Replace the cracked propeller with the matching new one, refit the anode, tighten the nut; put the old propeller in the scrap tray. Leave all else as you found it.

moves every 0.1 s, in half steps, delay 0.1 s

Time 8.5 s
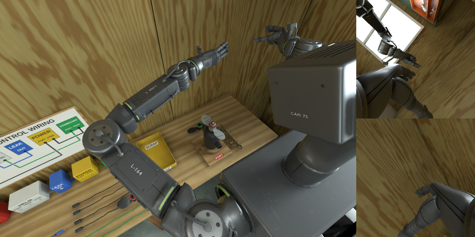C550 R574587424428524565566495575081t513489603i520589604m505590605r491533556l482532550e661589356 L521588408510493599400501510080t513510603i518411604m503410605r489410602l476412586e445593310

L408618557411454429500e507572517
L429630532410464435500e508568514
L450632509412474441500e508564511
L471634491415484445500e510566507
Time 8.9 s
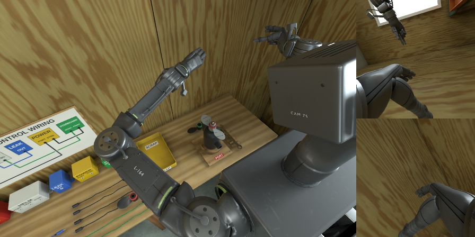C550 R574587424428524565566495575081t513489603i520589604m505590605r491533556l482532550e661589356 L504614419493553585414539468080t513510603i518411604m503410605r489410602l476412586e446608313

L488636477421492453500e510564503
L500638466426500460500
L506634458435506466500
L513616456443510470500
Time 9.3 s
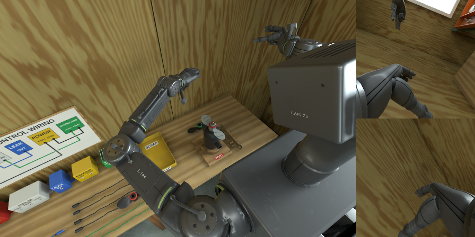C550 R574587424428524565566495575081t513489603i520589604m505590605r491533556l482532550e661589356 L503636414506582557424541449080t513510603i518411604m503410605r489410602l476412586e447616313

L515594457453510473500
L516574461462510476500e510534500
L515554467470508480500
L511536475479506485500
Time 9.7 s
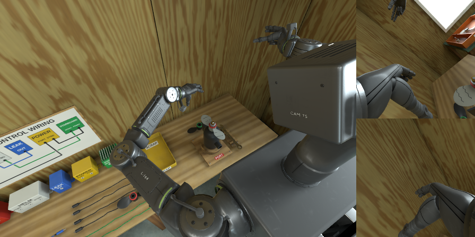C550 R574587424428524565566495575081t513489603i520589604m505590605r491533556l482532550e661589356 L506652407523592531427538443080t513510603i518411604m503410605r489410602l476412586e449625313

L507520482489504491500
hold
L501502494499500498500
L499500496
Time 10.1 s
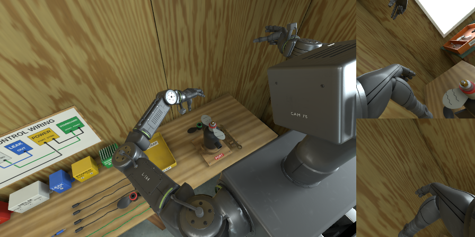C550 R574587424428524565566495575081t513489603i520589604m505590605r491533556l482532550e661589356 L508656404529593524428538442080t513510603i518411604m503410605r489410602l476412586e450627313

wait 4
L498496494
hold
hold
hold
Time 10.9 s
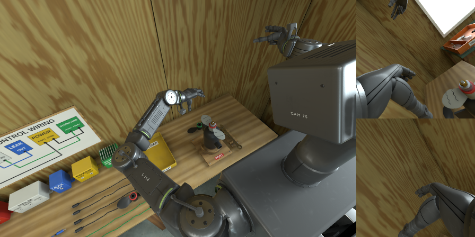C550 R574587424428524565566495575081t513489603i520589604m505590605r491533556l482532550e661589356 L508656404529593524428538442080t513510603i518411604m503410605r489410602l476412586e450627312

hold
R499502496498500501500
R498508497494498502500
R495520496488496501500
R492534496480492503500
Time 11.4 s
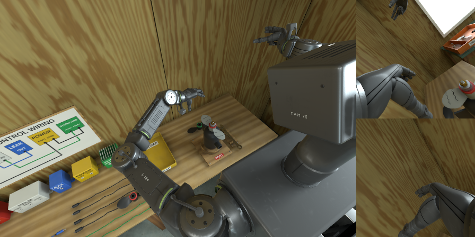C550 R574588424427526563565498576081t513489603i520589604m505590605r491533556l482532550e661589356 L508656404529593524428538442080t513510603i518411604m503410605r489410602l476412586e450627312

R488548494471490504500
R484558492463486507500e500502500
R479566485455484510500
R475572479449480515500e502504499
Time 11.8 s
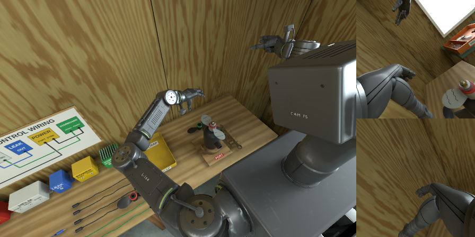C550 R572597423422533554560513579081t513489603i520589604m505590605r491533556l482532550e661591356 L508656404529593524428537442080t513510603i518411604m503410605r489410602l476412586e450627312

R470576470444480521500e501510502 L499498496
R467574465438478528500e501510502
R461568457433478534500e502514503
R457556452431478541500e500510503
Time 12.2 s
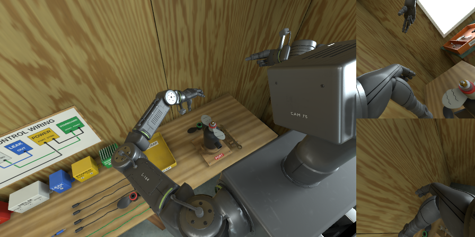C550 R566610418412536531546547575081t513489603i520589604m505590605r491533556l482532550e661593356 L508656404529593524428538442080t513510603i518411604m503410605r489410602l476412586e450627312

R456544450427480549500e500512503
R457526452425486557500e501514502
R459506461424492566500e502522503
R465488476424502573500e502526503
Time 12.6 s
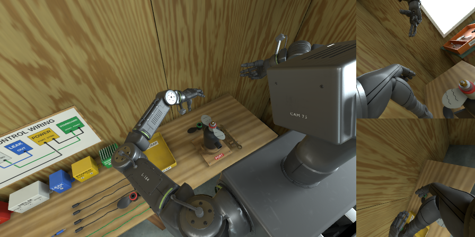C550 R558617409402516510518585549081t513489603i520589604m505590605r491533556l482532550e661595357 L508656404529593524428538442080t513510603i518411604m503410605r489410602l476412586e449627312

R473476497423510578500e501528504
R484468522423522581500e498528507
R499468550420534581500e499528506
R518478576419546579500e500534507
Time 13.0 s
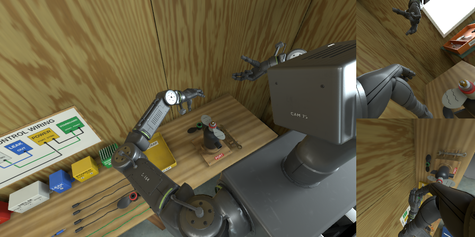C550 R553611410405475519476597507081t513489603i520589604m505590605r491533556l482532550e662599357 L508656404529593524428538442080t513510603i518411604m503410605r489410602l476412586e450627312

R538498596417556573500e499532506
R556524610415564567500
R572558616413572557500
R587592612408578547500
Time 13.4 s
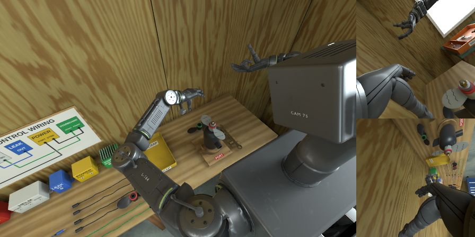C550 R561611429435459564434572479081t513489603i520589604m505590605r491533556l482532550e662604358 L508656404529593524428538442080t513510603i518411604m503410605r489410602l476412586e450627312

R597626595403578536500
R601656570398576527500e496526505 Le502498503
R599678537395572520500
R590696504391566513500
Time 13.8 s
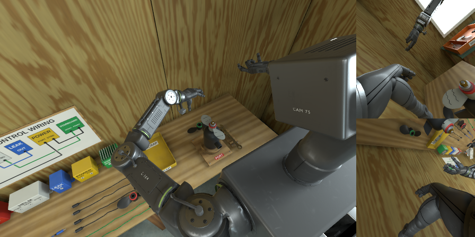C550 R581639449484505599410540483081t513489603i520589604m505590605r491533556l482532550e661609359 L508657404529593524428537442080t513510603i518411604m503410605r489410602l476412586e450627312

R573690481393556509500
R548676467400542509500e481546519
R519658454405530510500e475550523
R491634444411518513500e468550528
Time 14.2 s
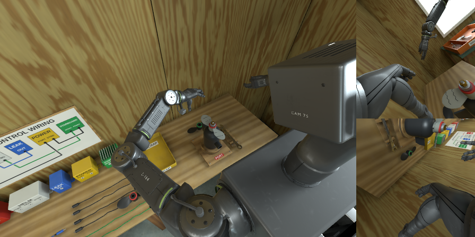C550 R592672444508561579404526490081t513489603i520589604m505590605r491533556l482532550e658616361 L508656404529593524428537442080t513510603i518411604m503410605r489410602l476412586e449627312

R472612434415508515500e462548533
R456588430423500520500e462542530
R445564429429496522500e461536531
R439544433436492524500e460532530
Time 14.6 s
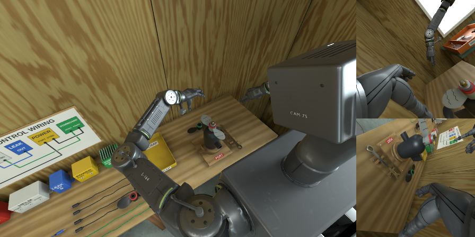C550 R587690434503589546402512484081t513489603i520589604m505590605r491533556l482532550e654622365 L508656404529593524428537442080t513510603i518411604m503410605r489410602l476412586e449627312

R436524440443490527500e460526530
R438510449451490528500e461522528
R443498455457490529500e465520523
R447490462464490526500e468514521
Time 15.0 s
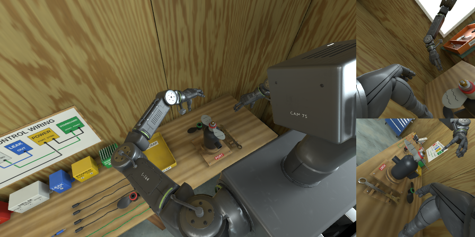C550 R575695423487598515403490478081t513489603i520589604m505590605r491533556l482532550e648626370 L508656404529593524428537442080t513510603i518411604m503410605r489410602l476412586e449627312

R453486470471492524500e470510520
R459484478478494521500e475508516
R468484484481496519500e478508514
R476486488488496514500e483506510
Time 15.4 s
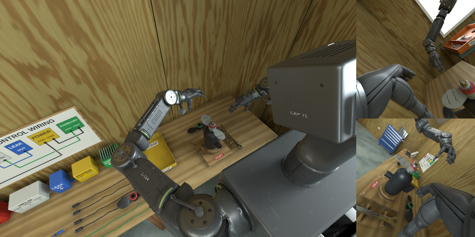C550 R567693418472596497407472477081t513489603i520589604m505590605r491533556l482532550e643628373 L508656404529593524428537442080t513510603i518411604m503410605r489410602l476412586e449627312

R484488492493496510500e488506507
R491494494496498505500e490502507
hold
hold
